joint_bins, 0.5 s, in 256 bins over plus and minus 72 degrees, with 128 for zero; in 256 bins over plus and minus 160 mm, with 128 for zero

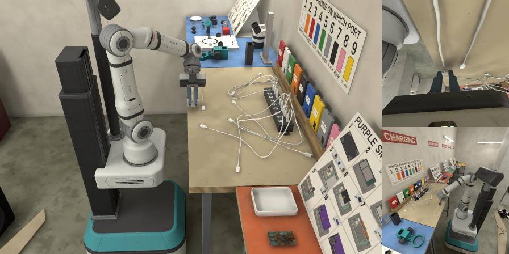R joints -37 -10 129 -34 93 -44, 305 28 29, -1 -71 -70, 100 -1 0, 15. Torso joints 208. Base. Camera 280 -1175 772, 1 81 -59, 100 -2 -1

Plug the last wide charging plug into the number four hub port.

129 127 123 128 132 124 0 128 128 128 128
